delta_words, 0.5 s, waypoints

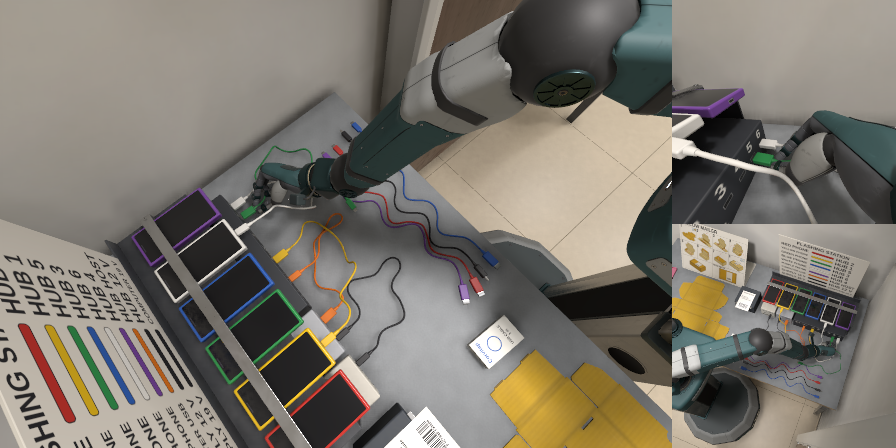R -196 681 267, -60 68 -42, -57 1 82, 0, tips 15 38 124, 16 54 125, 7 43 70. Base. Camera 719, -5 95 31, 100 5 0

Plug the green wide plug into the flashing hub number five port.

R left 4 near 2 tipaway 0t500504499i501495498m500501496 B500500500
